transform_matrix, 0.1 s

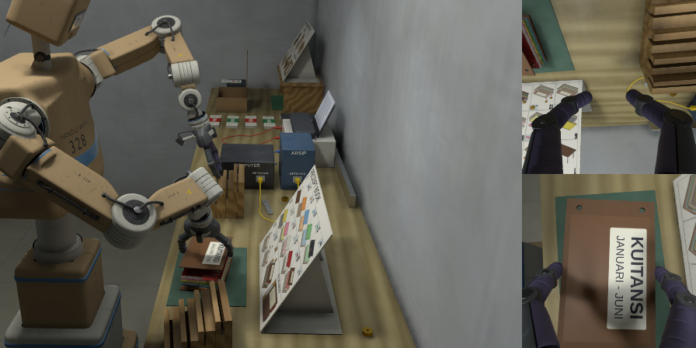R 398 1 78, 6 48 -88, 99 -12 0, 109, tips 0 -63 146, 0 62 147. L 413 269 203, 34 -1 -94, 3 100 0, 41, tips 0 29 146, 0 -28 147. Base. Camera 510 -1379 859, 2 93 -37, 100 -1 2
right matrix: 0.104 0.993 0.057 0.398 0.869 -0.118 0.480 0.001 0.483 0.000 -0.875 0.078; gripper: 0.109; thumb: 0.000 -0.063 0.146; index: 0.000 0.062 0.147
left matrix: -0.939 0.032 0.342 0.413 0.029 0.999 -0.015 0.269 -0.342 -0.004 -0.940 0.203; gripper: 0.041; thumb: 0.000 0.029 0.146; index: 0.000 -0.028 0.147
base: 0.000 0.000 0.000

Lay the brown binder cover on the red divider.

right matrix: 0.103 0.993 0.056 0.398 0.869 -0.117 0.481 0.001 0.484 -0.001 -0.875 0.073; gripper: 0.094; thumb: 0.000 -0.059 0.147; index: 0.000 0.056 0.148
left index: 0.000 -0.029 0.147
